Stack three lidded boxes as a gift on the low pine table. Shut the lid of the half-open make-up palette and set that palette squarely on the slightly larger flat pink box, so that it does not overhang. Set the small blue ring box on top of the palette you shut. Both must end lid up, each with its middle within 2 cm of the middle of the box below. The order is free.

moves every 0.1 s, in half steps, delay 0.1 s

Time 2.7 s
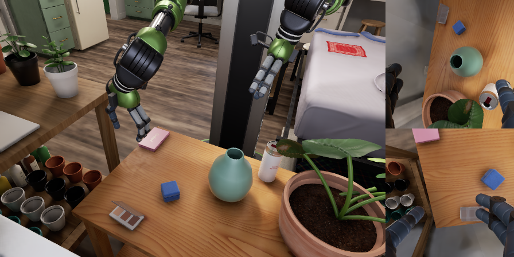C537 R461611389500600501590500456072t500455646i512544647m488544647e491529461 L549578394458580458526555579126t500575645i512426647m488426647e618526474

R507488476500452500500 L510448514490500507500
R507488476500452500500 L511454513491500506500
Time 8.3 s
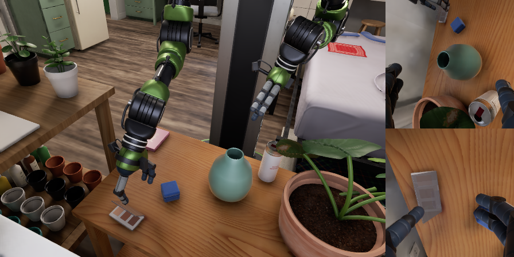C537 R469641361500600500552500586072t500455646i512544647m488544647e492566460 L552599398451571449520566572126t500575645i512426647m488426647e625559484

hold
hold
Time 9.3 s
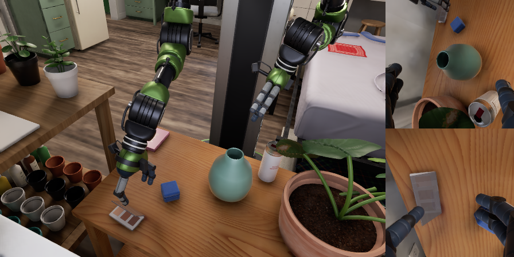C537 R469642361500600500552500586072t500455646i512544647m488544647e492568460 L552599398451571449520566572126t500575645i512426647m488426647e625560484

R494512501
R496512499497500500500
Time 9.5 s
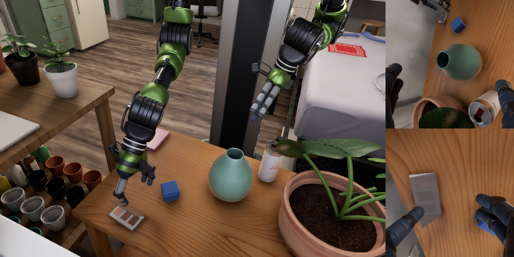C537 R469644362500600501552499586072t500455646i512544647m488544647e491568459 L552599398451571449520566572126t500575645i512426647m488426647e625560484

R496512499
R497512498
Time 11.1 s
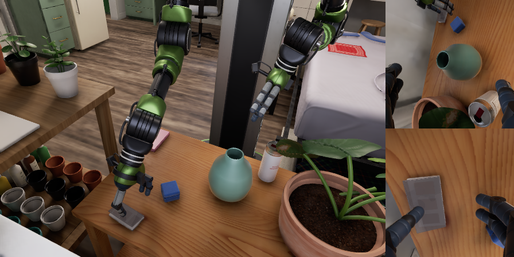C537 R467652359500600500552500586072t500455645i512544647m488544647e490566454 L552599398451571449520566572126t500575645i512426647m488426647e625560484

R500508503
R502508501
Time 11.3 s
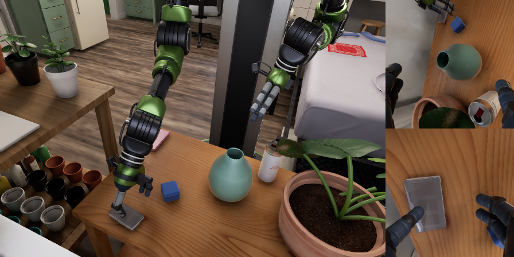C537 R467653359500600500552500586072t500455645i512544647m488544647e490566454 L552599398451571449520566572126t500575645i512426647m488426647e625560484

R502508501
R500508500
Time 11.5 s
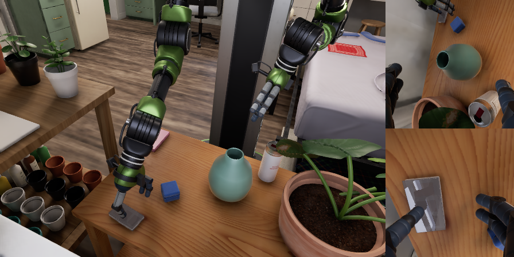C537 R467654359500600500552500586072t500455645i512544647m488544647e490566453 L552599398451571449520566572126t500575645i512426647m488426647e625560484

R499508502
R499498502t500499500
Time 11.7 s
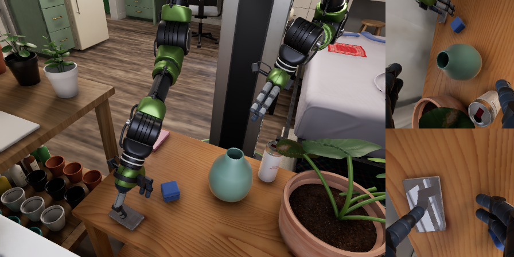C537 R467654359500600500552500586072t500455645i512544647m488544647e490565453 L552599398451571449520566572126t500575645i512426647m488426647e625560484

R500498503
hold
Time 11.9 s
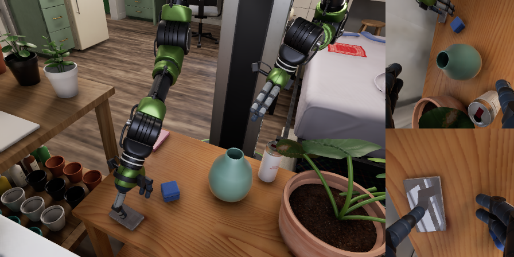C537 R467654359500600499552501586072t500455645i512544647m488544647e490565453 L552599398451571449520566572126t500575645i512426647m488426647e625560484

Rt500499500
hold
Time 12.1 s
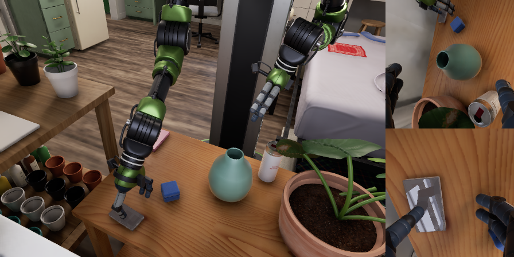C537 R467654359500600500552500586072t500455645i512544647m488544647e490565453 L552600398451571449520566572126t500575645i512426647m488426647e624561484

hold
R497490498
R495482494
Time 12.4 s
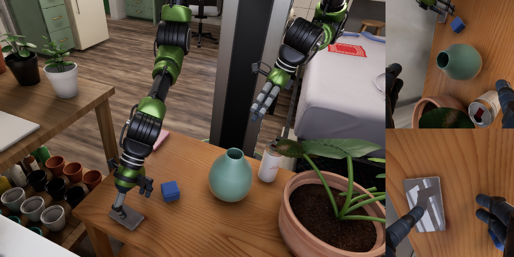C537 R467654359500600500552500586073t500454645i512544647m488544647e490565453 L552599398451571449520566572126t500575645i512426647m488426647e625560484

R488480482
R484484474
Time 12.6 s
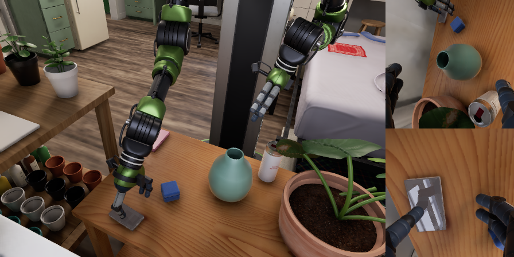C537 R466653359500600500552500586073t500454645i512544647m488544647e490565453 L552599398451571449520566572126t500575645i512426647m488426647e625560484

R480498469
R481510472500502500500
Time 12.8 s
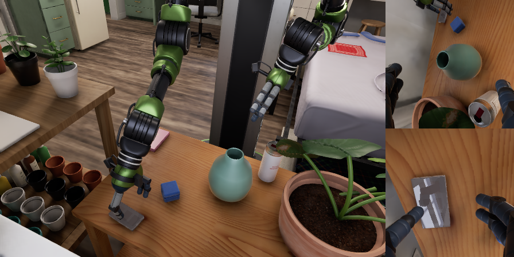C537 R465652357500600500552500586073t500454645i512544647m488544647e489565451 L552599398451571449520566572126t500575645i512426647m488426647e625560484

R485520477
R489524485
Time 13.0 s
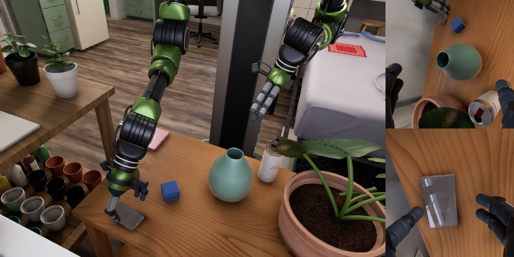C537 R464652354500600500552500586073t500454645i512544647m488544647e488563447 L552599398451571449520566572126t500575645i512426647m488426647e625560484

R495522494
R498518499
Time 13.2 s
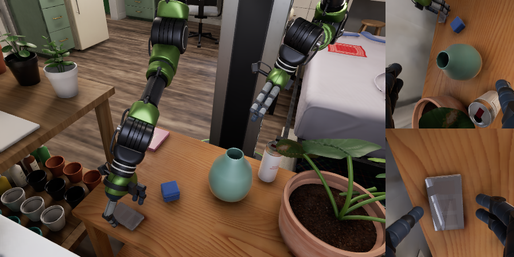C537 R462655352500600500552500585073t500454645i512544647m488544647e487561443 L552600398451571449520566572126t500575645i512426647m488426647e625560484

R500510500
hold
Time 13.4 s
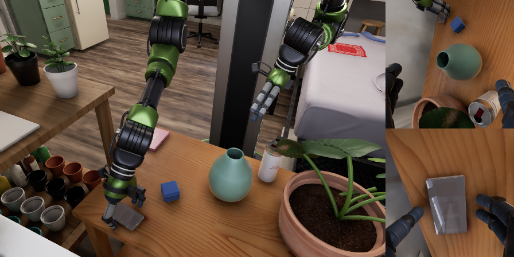C537 R462656352500600500552500585073t500454645i512544647m488544647e487559441 L552599398451571449520566572126t500575645i512426647m488426647e625560484

hold
hold
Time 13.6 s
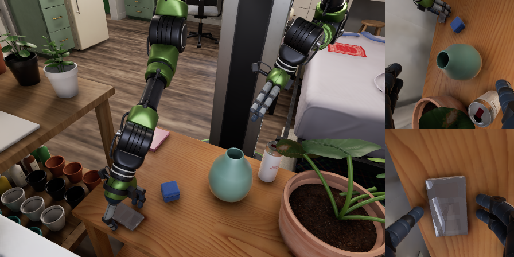C537 R462657352500600500552500585073t500454645i512544647m488544647e486559441 L552599398451571449520566572126t500575645i512426647m488426647e625560484

Rt500504500i500496500m500496500
R502500501t500512500i500488500m500488500
Rt500512500
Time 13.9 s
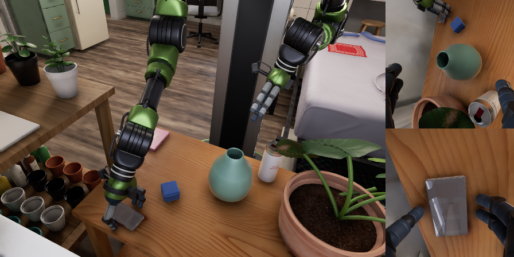C537 R462657352500600500552500585071t500456645i512543647m488543647e486559441 L552599398451571449520566572126t500575645i512426647m488426647e625560484

Rt500512500i500488500m500488500
Rt500512500i500488500m500488500
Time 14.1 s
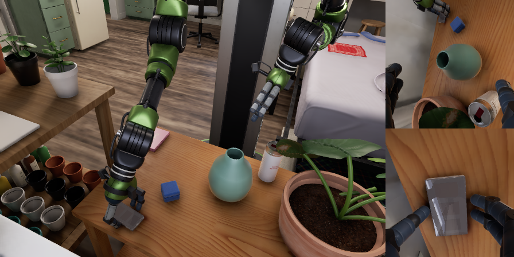C537 R462657352500600500552500585054t500464645i512536647m488536647e486559441 L552599398451571449520566572126t500575645i512426647m488426647e625560484

R499502502t500502500i500498500m500498500
Rt500506499i500496499m500495499
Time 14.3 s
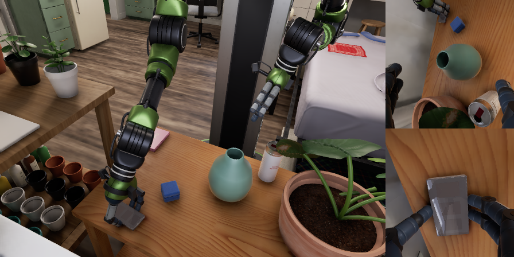C537 R462657352500600500552500585046t500468646i512532647m488532647e486559441 L552599398451571449520566572126t500575645i512426647m488426647e625560484

R499502502t500511497i500491498m500491498
R499500502t500515495i500488497m500488497
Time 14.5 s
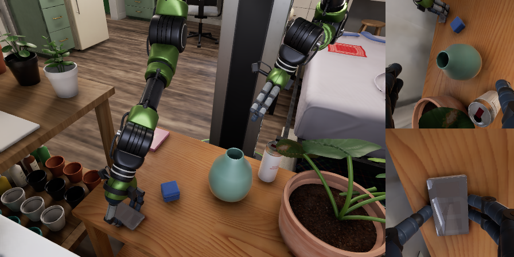C537 R462657352500600500552500585047t500468646i512532647m488532647e486559440 L552599398451571449520566572126t500575645i512426647m488426647e625560484

R499492504t500514496m500488497
R500482507t500515496i500487497m500486497
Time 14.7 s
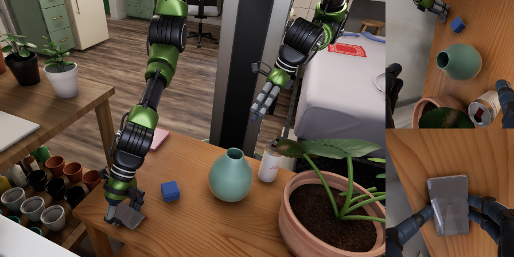C537 R462657352500600500552500585045t500470645i512532647m488532647e486559440 L552600398451571449520566572126t500575645i512426647m488426647e625560484

R502472518500506500500
R504466530500514500500
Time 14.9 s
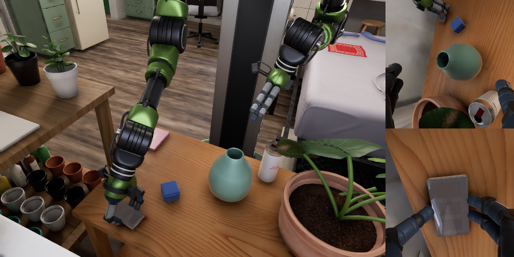C537 R462656352500600500553500585044t500470645i512532646m488532647e487560442 L552600398451571449520566572126t500575645i512426647m488426647e625561484

R507466546500524500500
R507466559500532500500
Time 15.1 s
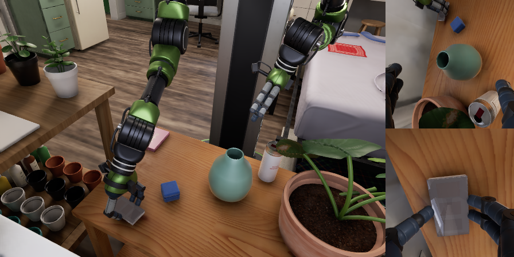C537 R462653355500600500556500583044t500470645i512532646m488532647e488562446 L552599398451571449520566572126t500575645i512426647m488426647e625560484

R508470575500538500500
R509472585500542500500
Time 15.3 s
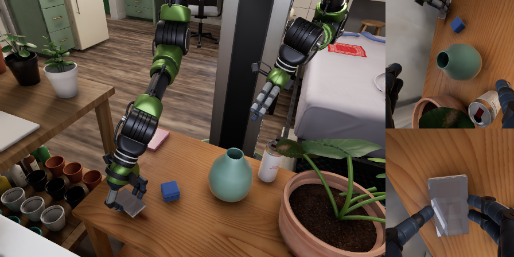C537 R463650360500600500564500577044t500470645i512532646m488532647e489565452 L552599398451571449520566572126t500575645i512426647m488426647e625560484

R510478593500546500500
R511480596502548501500
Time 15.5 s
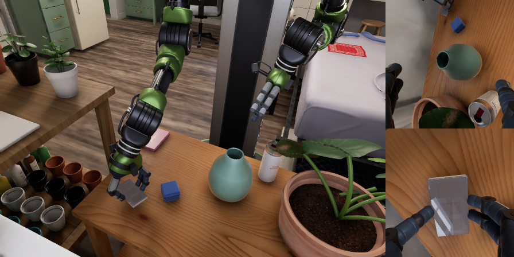C537 R464648367500600499573500569044t500470645i512532646m488532647e491568459 L552599398451571449520566572126t500575645i512426647m488426647e625560484

R511484599502548501500
R511486599502548501500
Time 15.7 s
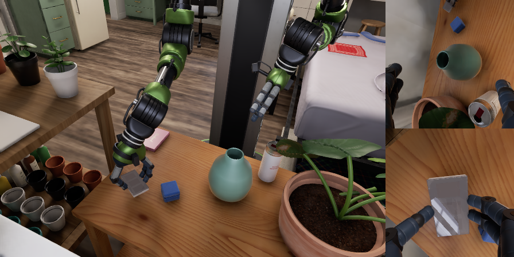C537 R465646375500600499582500558044t500470645i512532646m488532647e492570467 L552599398451571449520566572126t500575645i512426647m488426647e625560484

R511490599500548500500
R511492599500548500500
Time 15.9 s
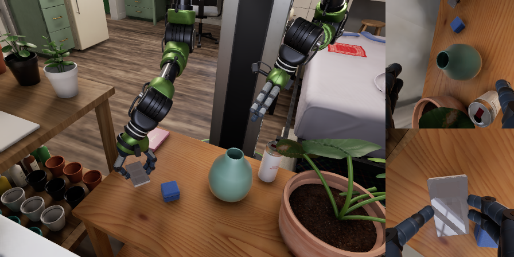C537 R465645383500600499589500546044t500470645i512532646m488532647e494571473 L552599398451571449520566572126t500575645i512426647m488426647e624561484

R511494599501548498500
R511496599503546500500
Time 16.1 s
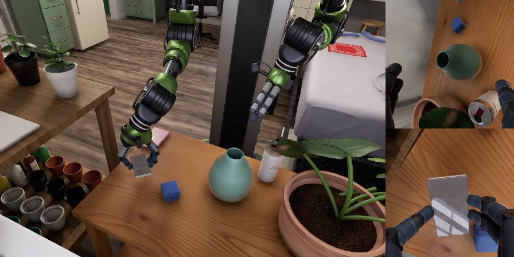C537 R466645391500600499595500533044t500470645i512532646m488532647e495572480 L552599398451571449520566572126t500575645i512426647m488426647e624561484

R511498599503546500500
R511500599502546501500
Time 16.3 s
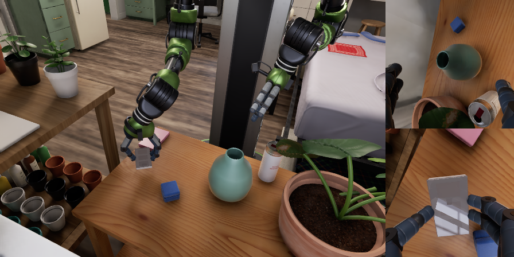C537 R467645400500600499598500520044t500470645i512532646m488532647e496573486 L552599398451571449520566572126t500575645i512426647m488426647e624561484

R511502599500548500500
R511504599500548500500
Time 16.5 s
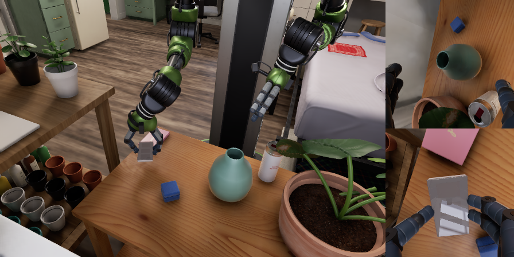C537 R468645408500600499600500506044t500470645i512532646m488532647e497573492 L552599398451571449520566572126t500575645i512426647m488426647e624561484

R511506599501548498500
R511508596503548500500
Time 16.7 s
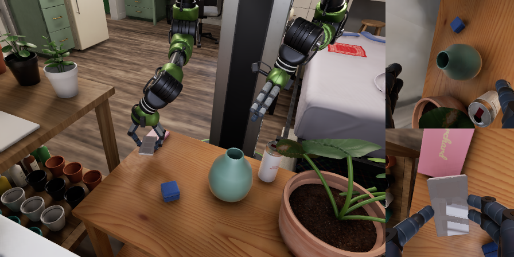C537 R469645416500600499600500492044t500470645i512532646m488532647e497572498 L552599398451571449520566572126t500575645i512426647m488426647e624561484

R511512589503544500500
R509514580502540501500
